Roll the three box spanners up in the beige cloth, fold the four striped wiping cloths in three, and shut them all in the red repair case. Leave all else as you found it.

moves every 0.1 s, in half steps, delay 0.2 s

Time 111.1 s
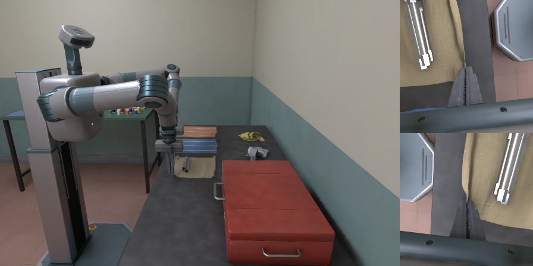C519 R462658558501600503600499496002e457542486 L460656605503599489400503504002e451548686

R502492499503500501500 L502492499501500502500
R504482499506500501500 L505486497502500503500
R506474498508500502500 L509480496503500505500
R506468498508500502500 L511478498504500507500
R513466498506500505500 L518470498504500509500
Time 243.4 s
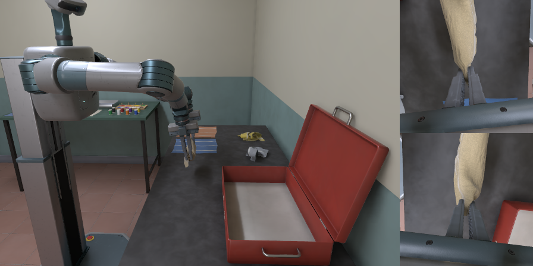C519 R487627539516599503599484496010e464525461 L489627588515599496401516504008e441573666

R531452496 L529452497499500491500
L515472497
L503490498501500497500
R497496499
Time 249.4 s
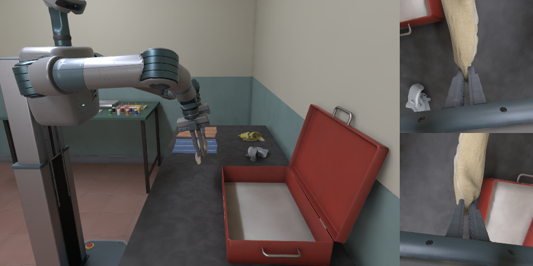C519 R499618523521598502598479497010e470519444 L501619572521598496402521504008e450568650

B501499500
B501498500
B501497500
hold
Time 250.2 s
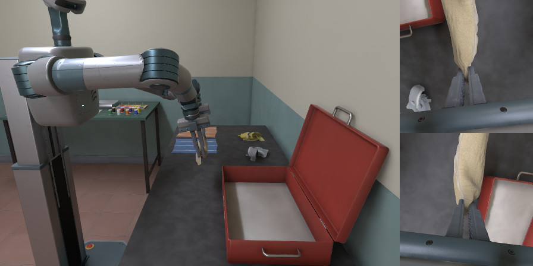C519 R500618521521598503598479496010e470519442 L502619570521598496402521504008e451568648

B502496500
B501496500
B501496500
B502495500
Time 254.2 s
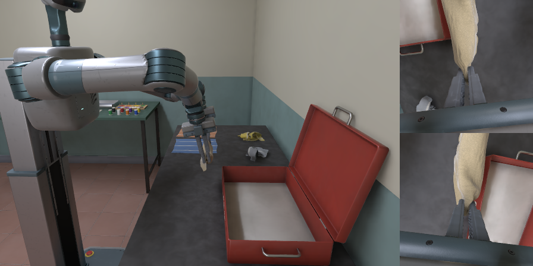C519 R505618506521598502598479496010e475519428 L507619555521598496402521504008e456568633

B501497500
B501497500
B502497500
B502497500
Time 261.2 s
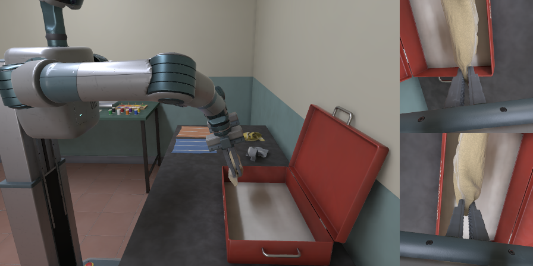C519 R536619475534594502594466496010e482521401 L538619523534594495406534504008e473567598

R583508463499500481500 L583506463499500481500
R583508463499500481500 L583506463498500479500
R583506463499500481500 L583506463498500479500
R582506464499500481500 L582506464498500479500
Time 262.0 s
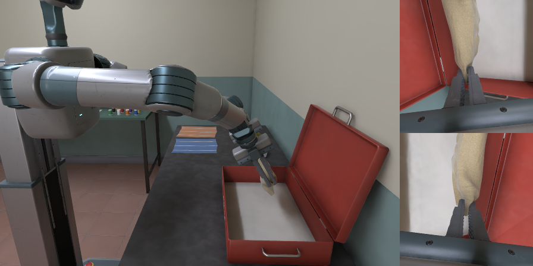C519 R565622463552585502585448497009e482528401 L567622511552585495415552503008e479569580

R544540494499500484500 L544538494499500484500
R540542499499500484500 L540542499499500484500
R539542500500500483500 L540542499499502484500
R540542499500500483500 L540544499499502484500
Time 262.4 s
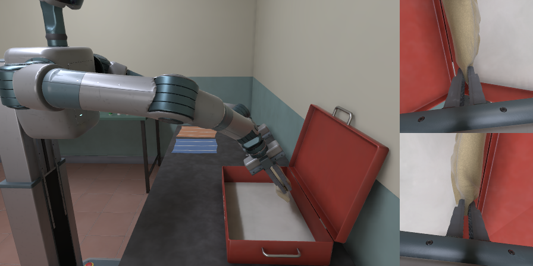C519 R575627460560580501580440497009e483535404 L577627509560580495420560503008e479572575

R539542497500500483500 L539544497499500484500
R537540497500500486500 L537540497499500484500
R525526498 L525526498
hold
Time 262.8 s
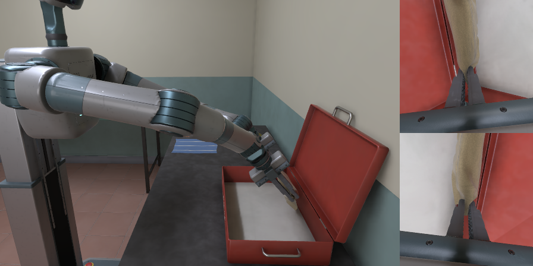C519 R583635460567574501574433497005e483545408 L585635508566575494425567504006e478576571

R502500499499500496500 L500500500498500497500
R497496499501500497490
hold
hold
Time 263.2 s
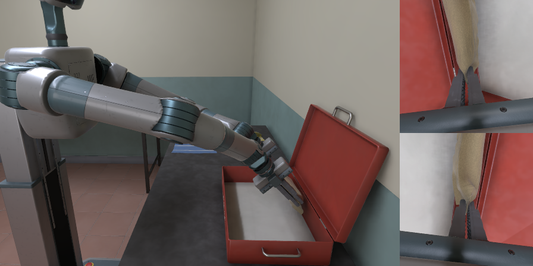C519 R586638460569572501572431497005e483547409 L587638508569572494428569503006e478577570

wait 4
L498494501
R498496501
L498494501
hold
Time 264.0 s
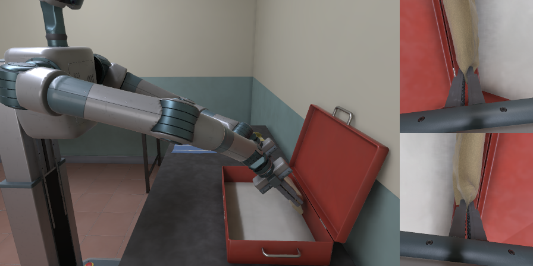C519 R586638460569572501572431497004e483547409 L588638508569572493428569503006e478577570

R496496501 L496494501
hold
hold
hold
R502506499 L502508499
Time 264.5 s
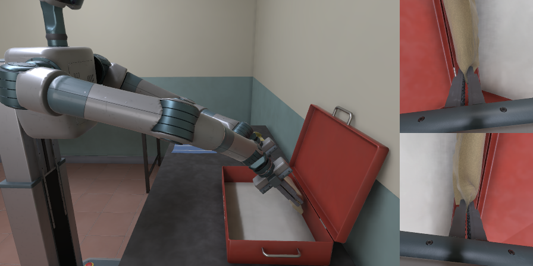C519 R586638460569572501572431497004e483547410 L587638509569572494428569503006e478577570

R506518498 L507518500
R509526499 L509528499
R507530500 L508528502
R501532502499500498500 L503532501
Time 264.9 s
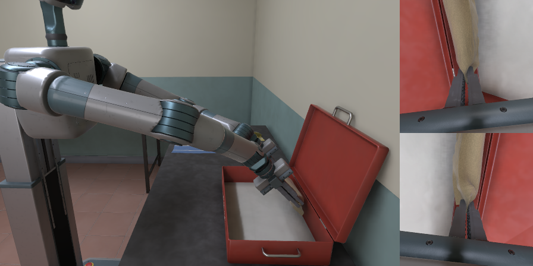C519 R587641459569572501572431497004e482549411 L589641508569572493428569503006e478578568

R494534502 L494534502
R487532499 L486532500
R483526500 L481528501
R481524501 L481524501
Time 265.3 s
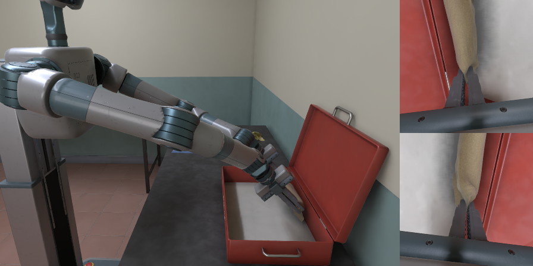C519 R587647460570572501572430497004e482554414 L589647509569572493428569503006e477580566

R478522500e497514507 L479520502
R478518500 L479516502
R478510500 L477512501
R477508501 L478510500
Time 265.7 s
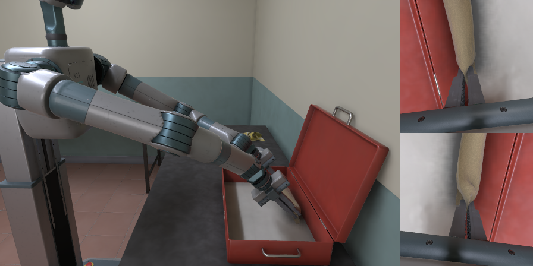C519 R584651460570572501572430497004e481556413 L586651509569572494428569503006e475583567

R477508501 L478508500
R477508501 L478508500
R479508502 L478508500
R484506501 L484506501
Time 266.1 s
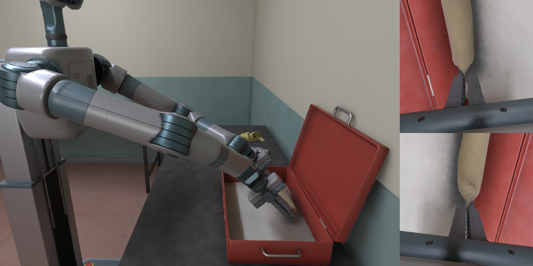C519 R581653460570571500571430497004e481557411 L583653509569572493428570503006e474585569

hold
hold
hold
hold
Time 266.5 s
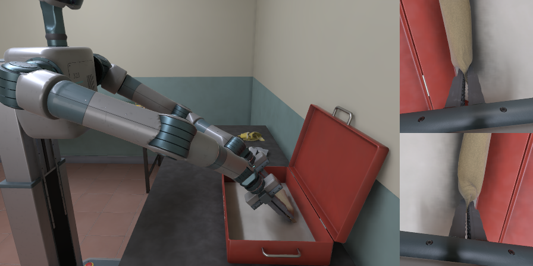C519 R579654460570572501572430497004e480558411 L581654509569572493428570503006e473586570

hold
hold
hold
hold
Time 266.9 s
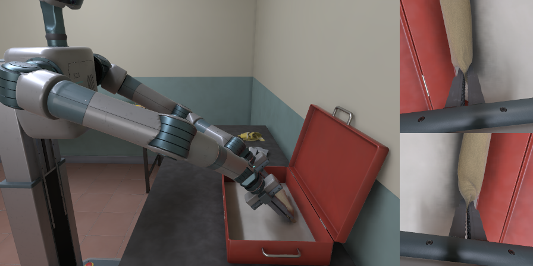C519 R579654460570572501572430497004e480558411 L581654509569572493428570503006e473586570

hold
hold
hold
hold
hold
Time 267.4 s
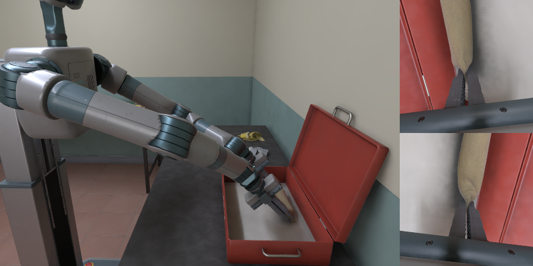C519 R579654460570572501572430497004e480558411 L581654509569572493428570503006e473586570

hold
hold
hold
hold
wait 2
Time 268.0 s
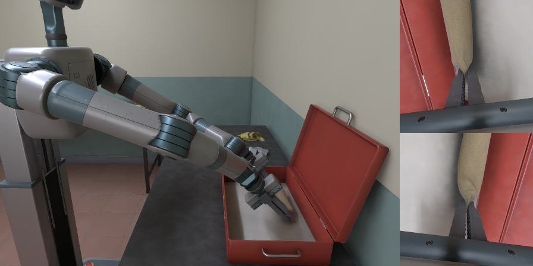C519 R579654460570572501572430497004e480558411 L581654509569572493428570503006e473586570

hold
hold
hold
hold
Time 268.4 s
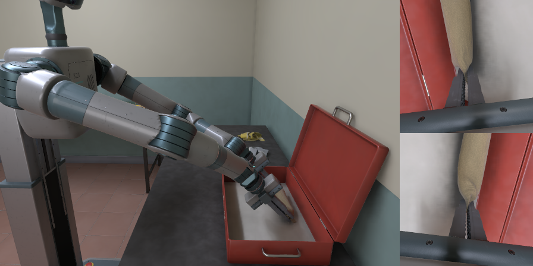C519 R579654460570572501572430497004e480558411 L581654509569572493428570503006e473586570

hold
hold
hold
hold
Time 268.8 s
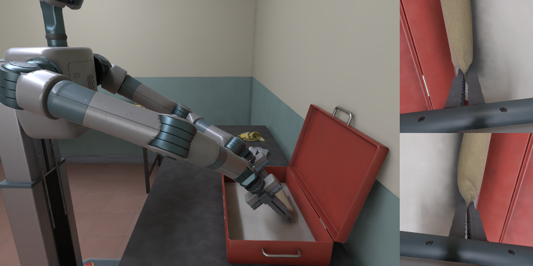C519 R579654460570572501572430497004e480558411 L581654509569572493428570503006e473586570

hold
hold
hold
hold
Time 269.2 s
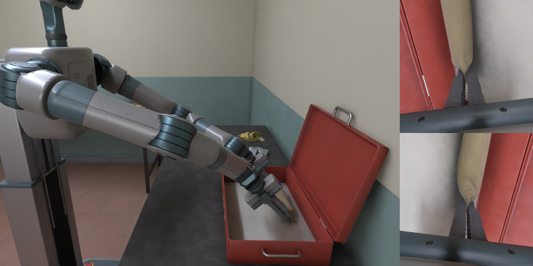C519 R579654460570572501572430497004e480558411 L581654509569572493428570503006e473586570

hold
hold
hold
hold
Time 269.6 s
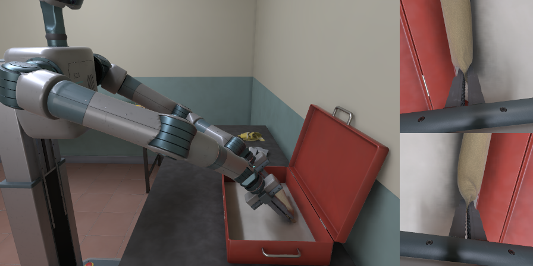C519 R579654460570572501572430497004e480558411 L581654509569572493428570503006e473586570

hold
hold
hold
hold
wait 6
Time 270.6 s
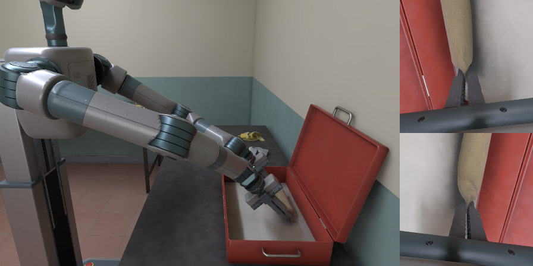C519 R579654460570572501572430497004e480558411 L581654509569572493428570503006e473586570

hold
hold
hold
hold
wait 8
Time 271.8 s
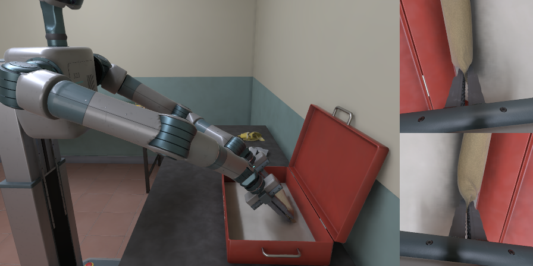C519 R579654460570572501572430497004e480558411 L581654509569572493428570503006e473586570

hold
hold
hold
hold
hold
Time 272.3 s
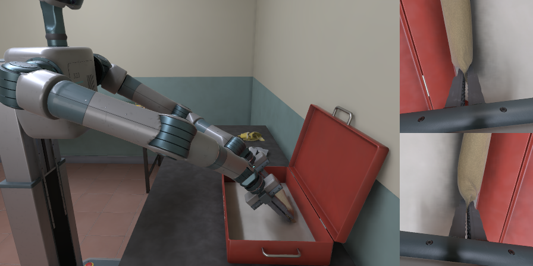C519 R579654460570572501572430497004e480558411 L581654509569572493428570503006e473586570

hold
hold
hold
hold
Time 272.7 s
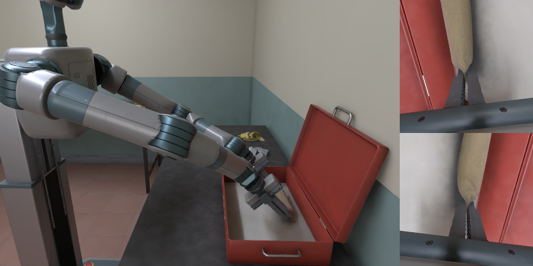C519 R579654460570572501572430497004e480558411 L581654509569572493428570503006e473586570

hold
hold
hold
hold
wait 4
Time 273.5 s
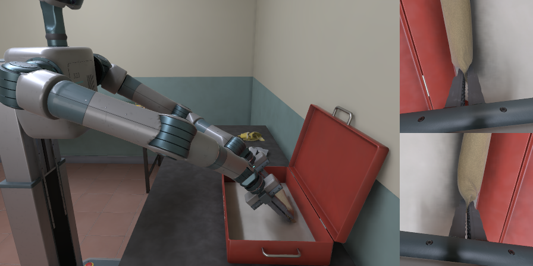C519 R579654460570572501572430497004e480558411 L581654509569572493428570503006e473586570

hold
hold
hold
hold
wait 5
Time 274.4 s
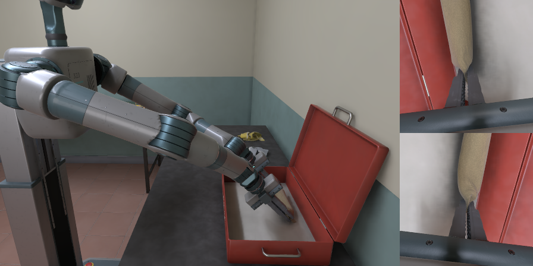C519 R579654460570572501572430497004e480558411 L581654509569572493428570503006e473586570

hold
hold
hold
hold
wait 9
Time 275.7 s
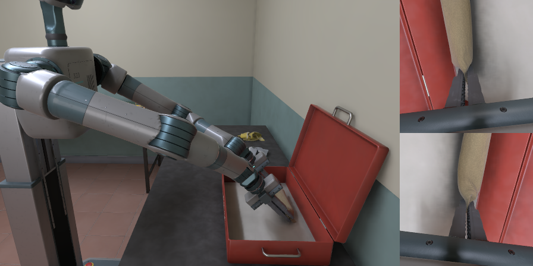C519 R579654460570572501572430497004e480558411 L581654509569572493428570503006e473586570

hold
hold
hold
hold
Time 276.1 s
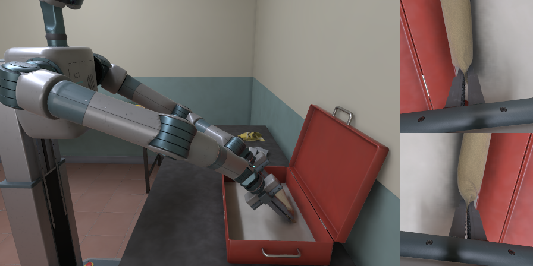C519 R579654460570572501572430497004e480558411 L581654509569572493428570503006e473586570

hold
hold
R502498499501500509500 L500498500501500509500
R504500499501500516500 L504500499501500516500
R509498499501500523500 L509498499501500523500
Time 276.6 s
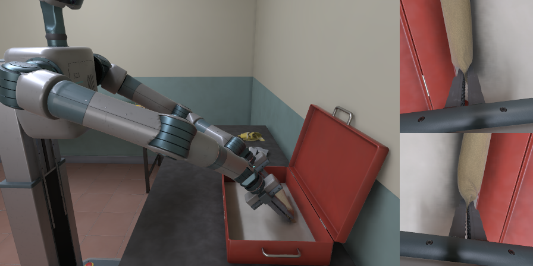C519 R579654460569572501572431497004e480558411 L581654509568573494427569503006e473586570

R510500500501500526500 L510500500502500525500
R509498499501500526500 L510498500501500526500
R508500502501500526500 L507500500501500526500
R507498500500500524500 L509498499501500526500
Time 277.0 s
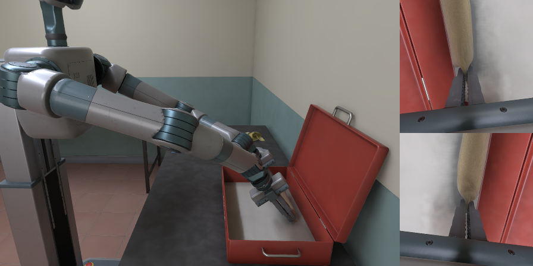C519 R582654460558581501581442497004e482554417 L583654509558581494419558504006e478580563

R506500501501500523500 L507498500501500523500
R500500500501500516500 L504496499501500516500
R497500499
R496498501
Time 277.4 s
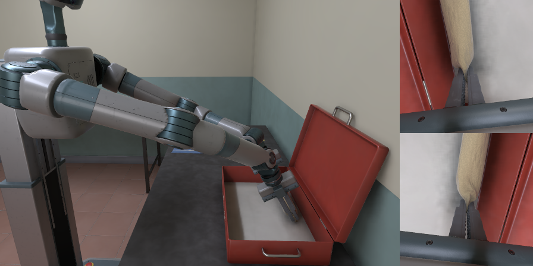C519 R583654460547588501588454496004e483557425 L585655509546589494411546504006e481574554

hold
hold
hold
hold
hold
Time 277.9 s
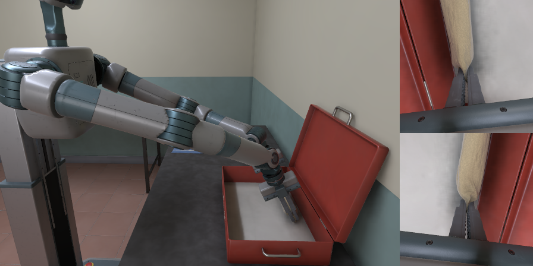C519 R583655460546589501589454496004e482557426 L585654509545589495411545504006e482574553

L494498499
hold
L496500501
hold
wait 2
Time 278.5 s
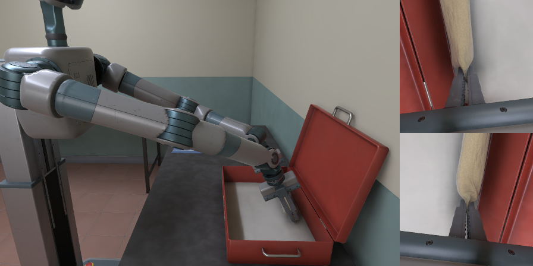C519 R583655460546589501589454496004e482557426 L585655509545589495411545504006e482574553

R496496501500500500510 L496496501500500500503
R496494501500500500514 L496494501500500500512
R493492500 L493492500
R493490500500500500509 L493492500500500500509
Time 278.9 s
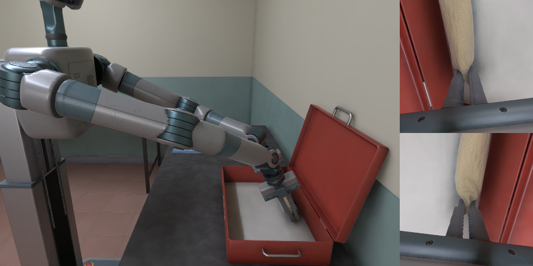C519 R583655460546589501589454496018e482557426 L585655509545589495411545504018e482574553

R492490498 L493492500
R493490500500500500509 L493492500500500500509
hold
R494492499 L494490502
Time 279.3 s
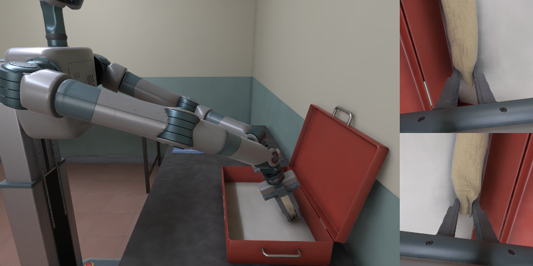C519 R583654460546589502589455496036e483556424 L584654509545589495411545504036e482574554

R493490493 L496490508
R492488484501500502504 L496488515499500503504
R491488480501500504500 L495490518
R491490477 L493488519501500504500
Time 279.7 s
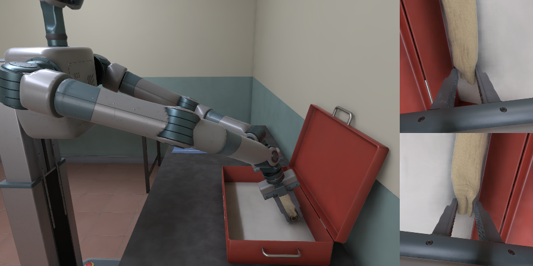C519 R583653459545589501589455496040e483555423 L584653510545589495411545504040e482573556

R491490477501500504500 L493490519
R488486479501500504500 L492484520501500504500
R479466483500500507500 L481466515500500507500
R466444489500500510500 L468442510501500512503
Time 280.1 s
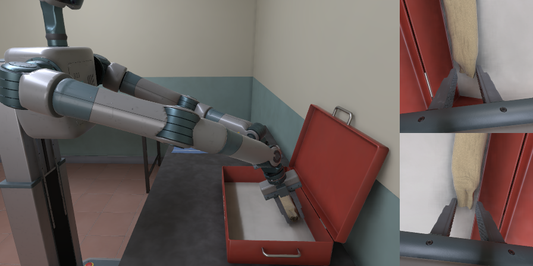C519 R582651455543590502590457496040e483554419 L584652513543590495410543504040e482573558

R458424495500500514500 L459426504502500513500
R451420495501500516500 L453422503500500514500
R441424499501500516500 L443426505501500516500e506478530
R433430502501500516500 L435430508500500517500
